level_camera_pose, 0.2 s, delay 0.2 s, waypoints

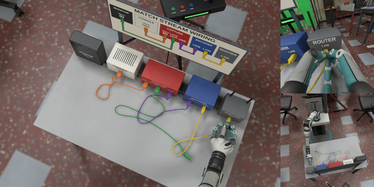R 400 1349 266, 40 25 88, 30 88 -38, 8, tips 0 -12 145, 11 -4 144, 7 9 144, -5 11 145, -14 -6 146. Base. Camera 1403, 0 95 30, 100 0 0
R600837316540525588530588462008t500500500i500500500m500500500r500500500l500500500 B500500500

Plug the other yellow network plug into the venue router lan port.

R600838317540523589517593468015t500521485i471510476m481475476r518472474l533513472
